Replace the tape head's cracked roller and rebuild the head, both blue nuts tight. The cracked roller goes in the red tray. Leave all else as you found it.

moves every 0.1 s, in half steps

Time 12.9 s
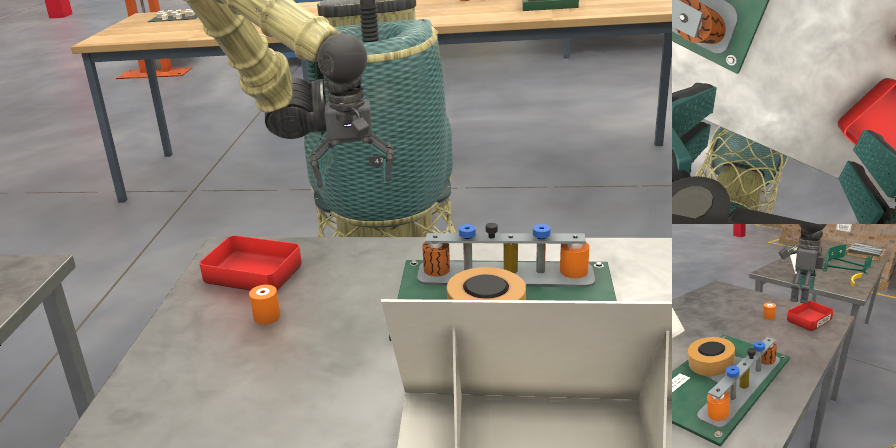C526 R496643586501600500400501501112e417546668

hold
B501500506
B503500521
R503500499 B506500539
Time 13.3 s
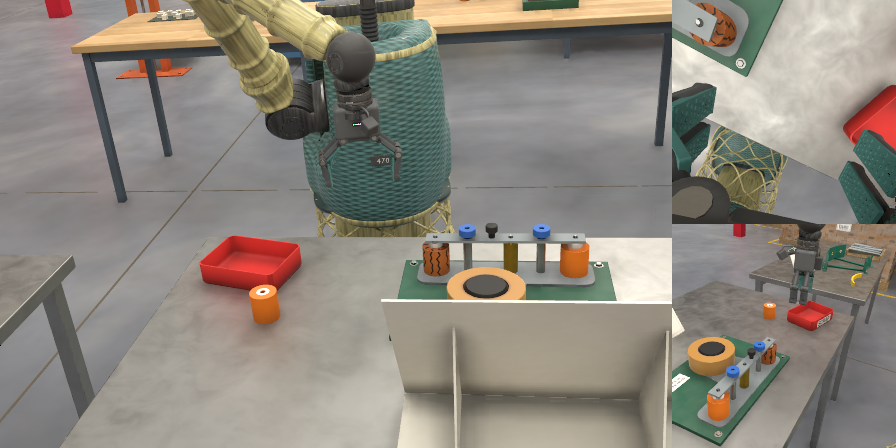C526 R502642585501600500400501497112e418546665

R505502498 B509500552
R505502498 B509500555
R503500499 B508500549
B506500536
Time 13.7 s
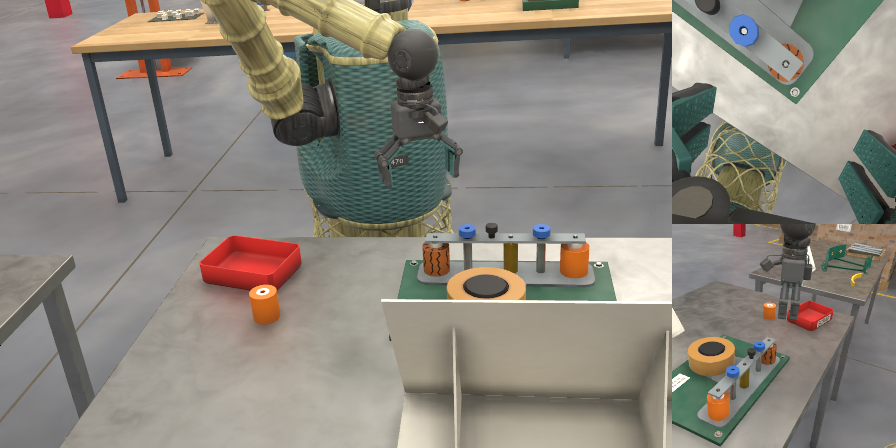C526 R528643581500600500402500482112e433546648

B503500518
R496500502
hold
hold
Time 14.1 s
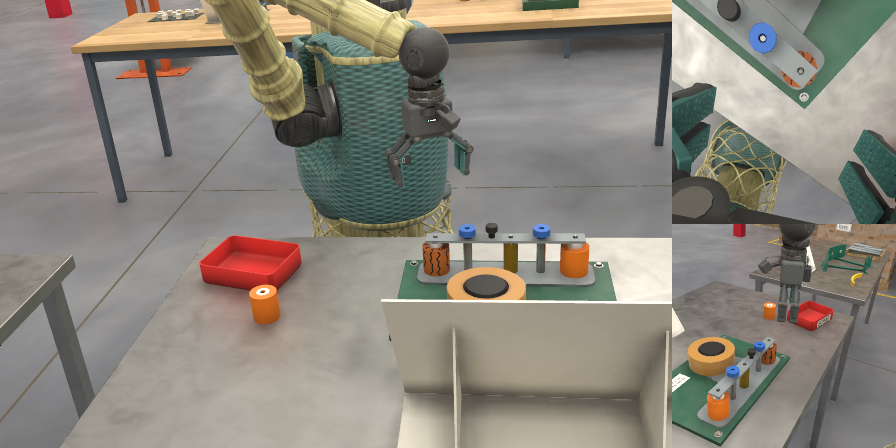C526 R531643581501600500402501480112e436546645

R501500498
hold
hold
hold
hold
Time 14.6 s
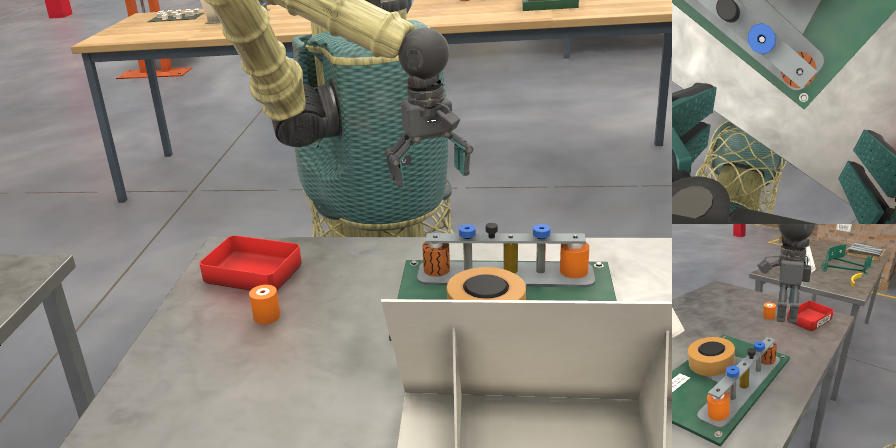C526 R531643581501600500402501480112e436546645

E493498
E471493
E438485
E408477
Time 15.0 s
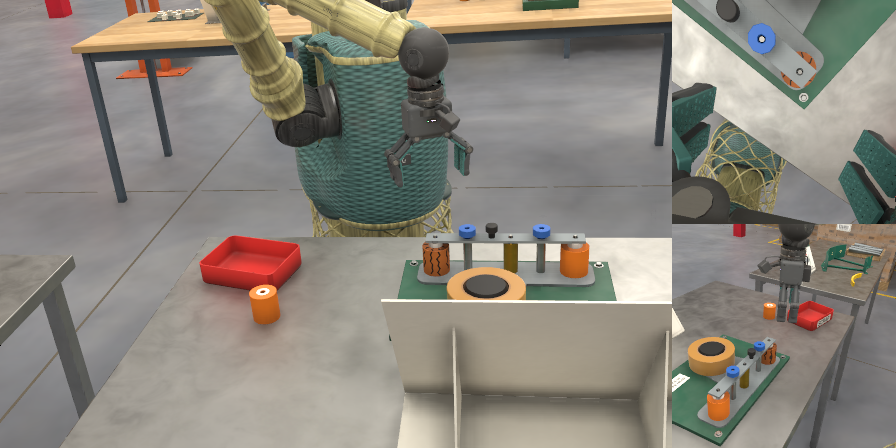C526 R531643581501600500402501480112e436546645

E391472
E394473
E418479
hold
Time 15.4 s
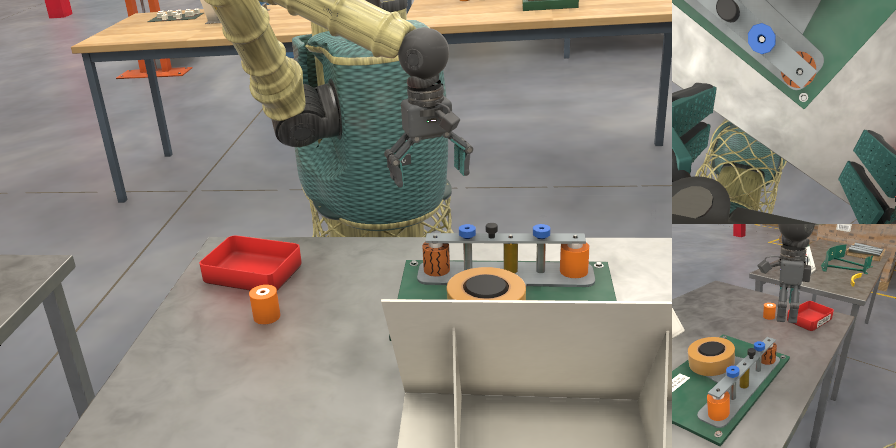C526 R531643581501600500402501480112e436546645

hold
hold
hold
hold
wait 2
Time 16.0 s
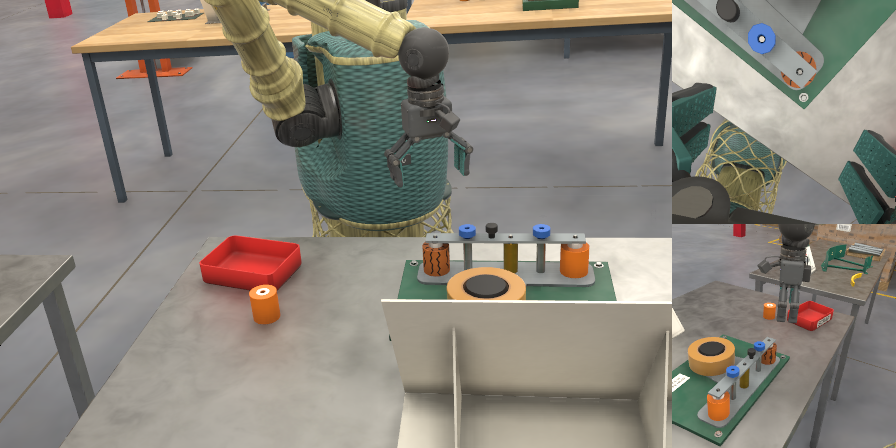C526 R531643581501600500402501480112e436546645

R512500496500500500495
R530502488500500502480
R556506476
R580508467500500500475
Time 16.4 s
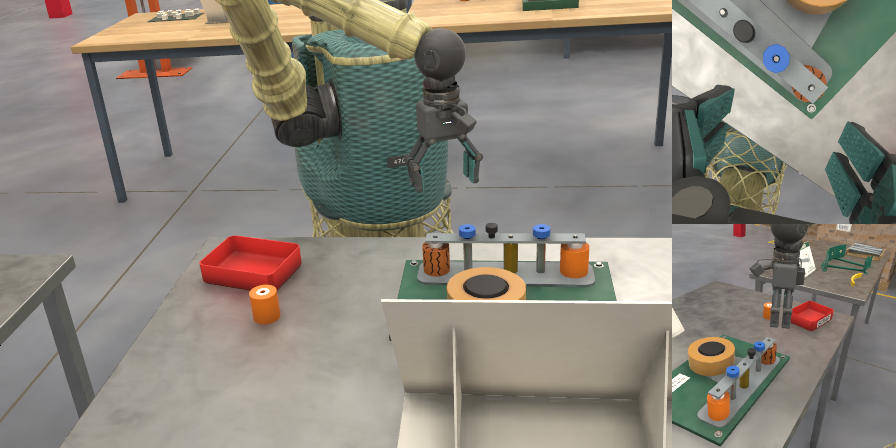C526 R539643577500600500402500480089e443547642

R596510461e586520457
R604512457500500500482e594528453
R608512453e598532457
R606510455498500500482e598534461
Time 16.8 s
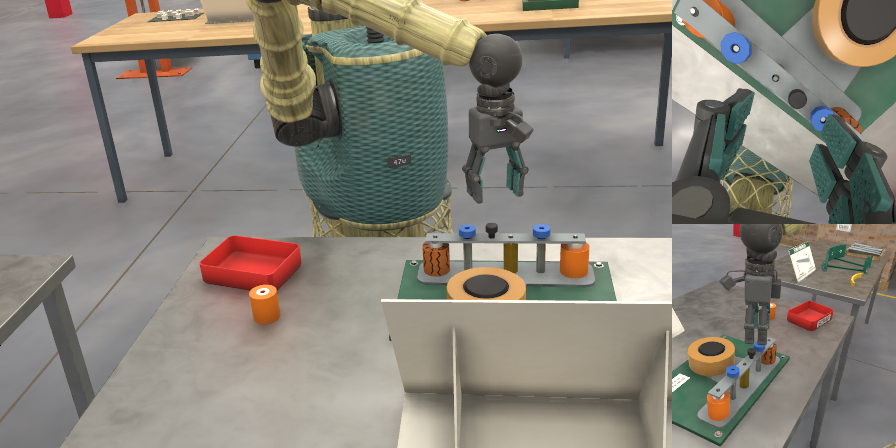C526 R561646568499600501402500480060e463552633

R598508459
R588508463498500498491
R564508473
R540504484
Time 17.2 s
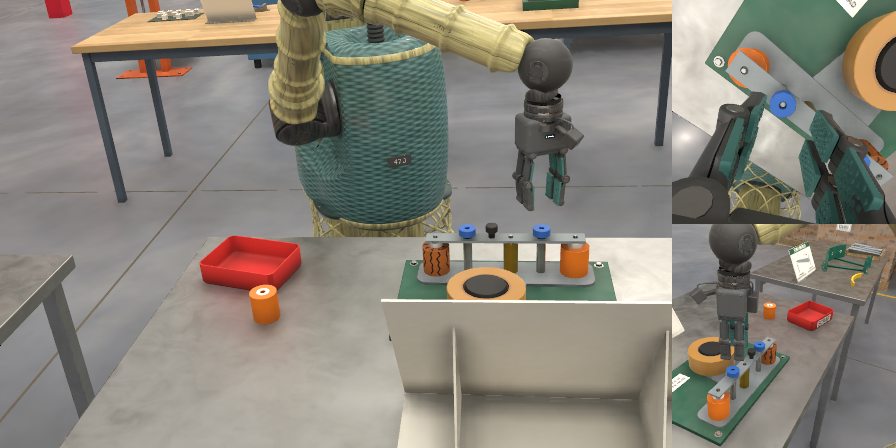C526 R578647561499600501402500480043e481559627

R516500492
hold
hold
hold
R498510500
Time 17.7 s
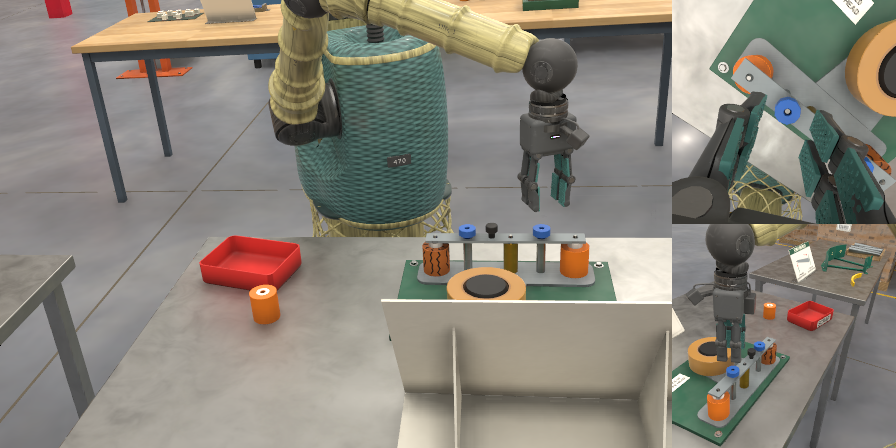C526 R579647560500600500402500480043e483560626

R498526500
R494544500e496514486
R494556502
R496550502
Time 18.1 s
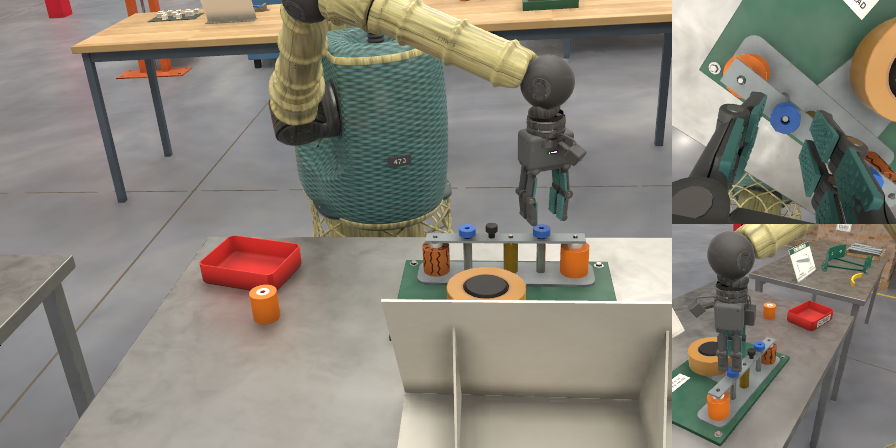C526 R578656560500600500402500480043e483563624

R498536502
R500522502
R500514500500500500476
hold
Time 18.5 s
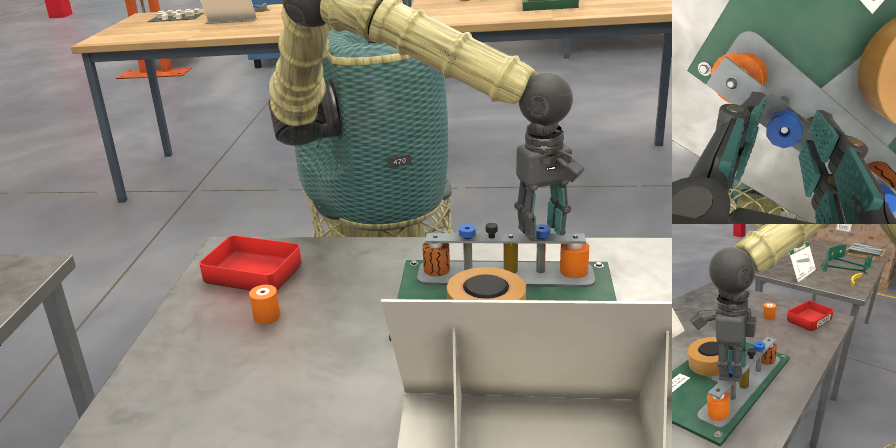C526 R578662561500600500402500480038e483564623

R500502500
hold
R502500500500494500500
R502500500500470500500
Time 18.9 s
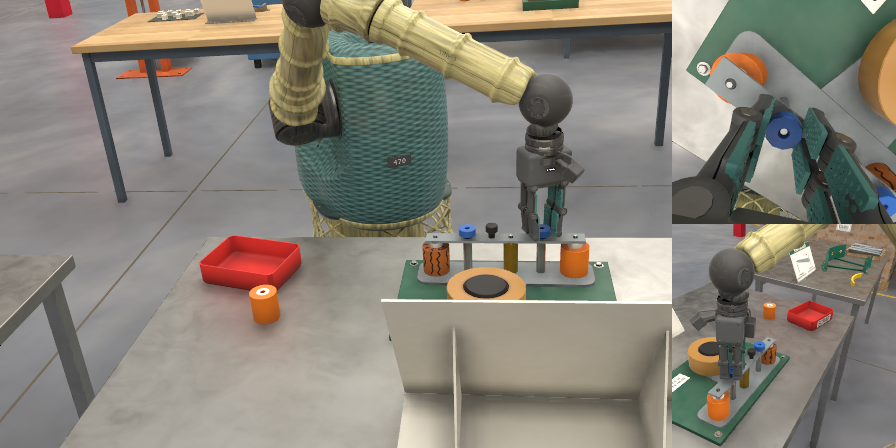C526 R578662560500600500402500478028e483564623

R502500500500442500500e476522476
R502502500500414500500
R502502500500396500500e462540460
R502502500502386500500
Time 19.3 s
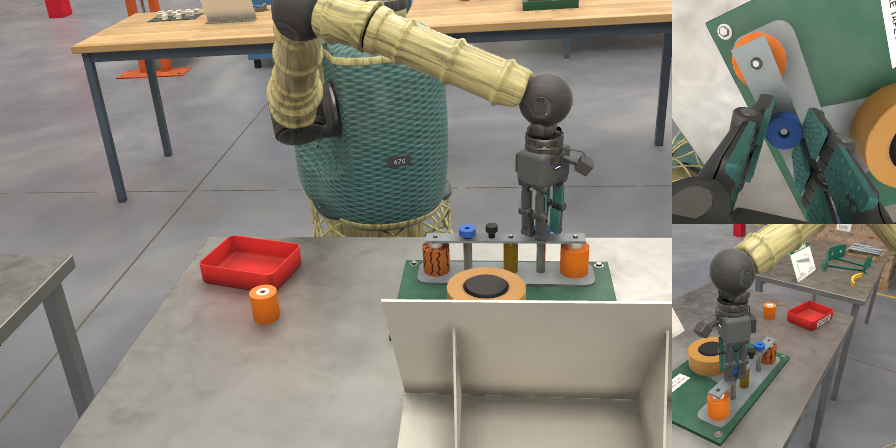C526 R578662560500600499430500428028e477570617

R502502500502384500500e466546460
R502502500502386500500
R502502500502384500500e472548464
R502502500502384500500
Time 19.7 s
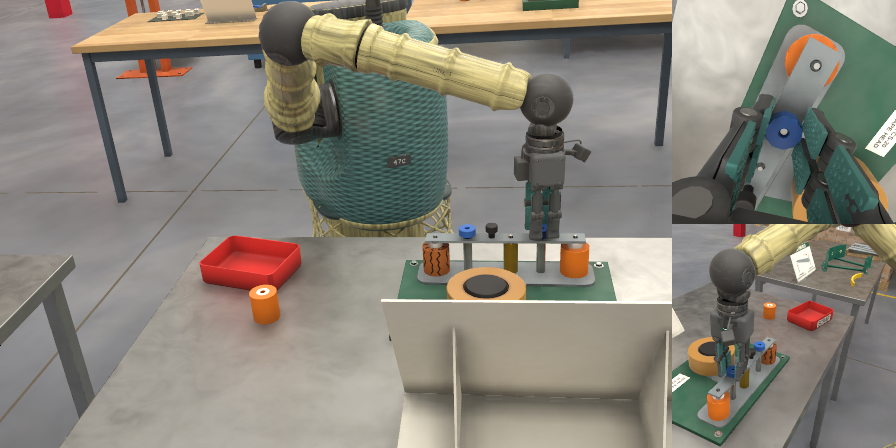C526 R578662560500600499508500400028e471579609

R502502500502386500500e478546468
R502502500502388500500
R502502500504390500500e482546472
R502502500504390500500
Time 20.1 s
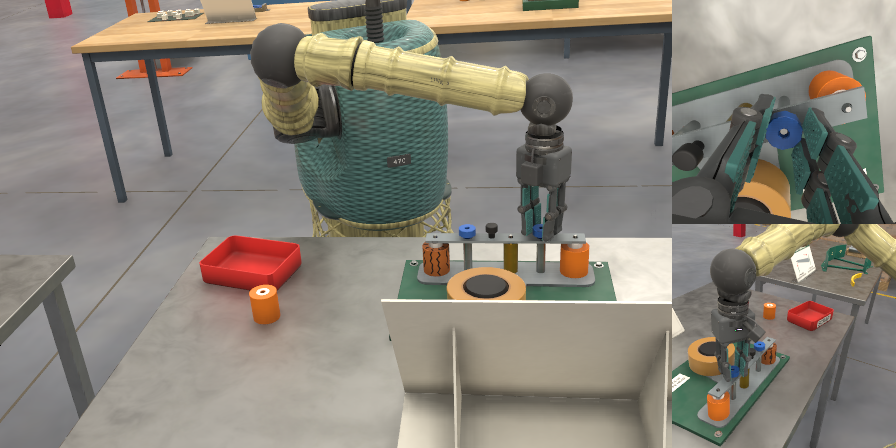C526 R578662560500600499579500438028e467588603

R504502500504390500500e488544476
R504502500502388500500
R504502500502388500500e492542480
R504502500502394502500
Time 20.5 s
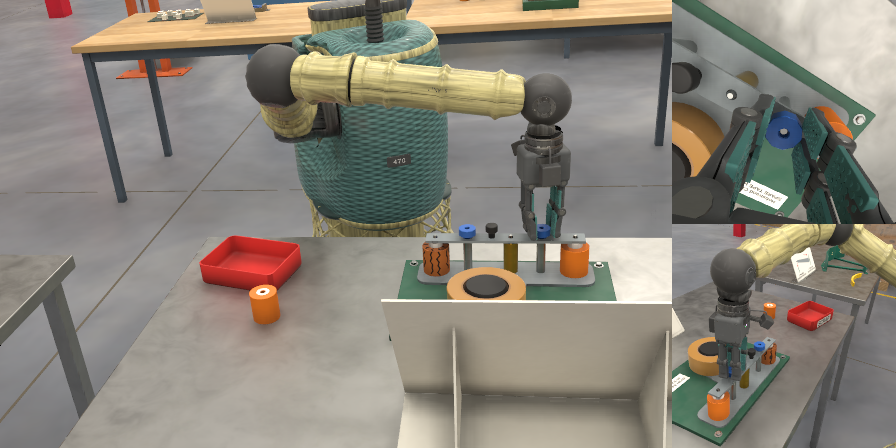C526 R577662560500600499599500515028e464596599

R504502500502422502500e498530486
R504502500502460500510
R504502500502506500500
R504502500500548500500
